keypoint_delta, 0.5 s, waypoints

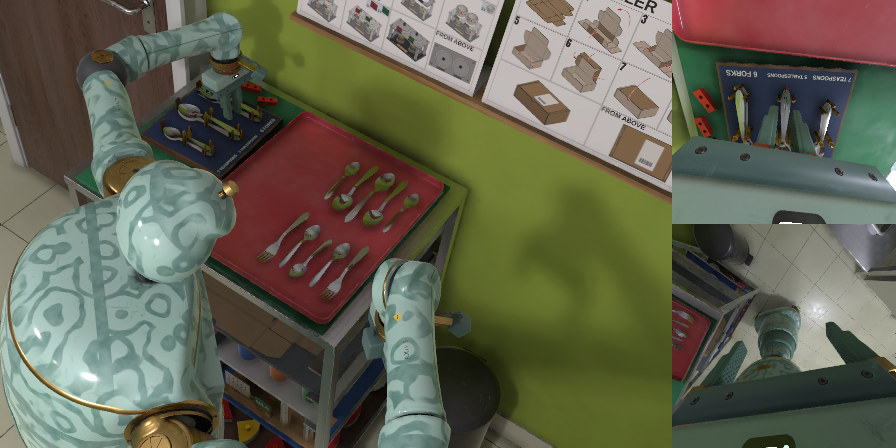R 151 1074 646, 0 100 0, 26 0 -97, 110. L -146 1263 1424, 7 100 -3, -67 2 -74, 18. Base. Camera 2225, 5 75 66, 100 -7 0

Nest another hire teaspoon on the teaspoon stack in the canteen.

R501500500 L621497424485503537508500494 B500500500
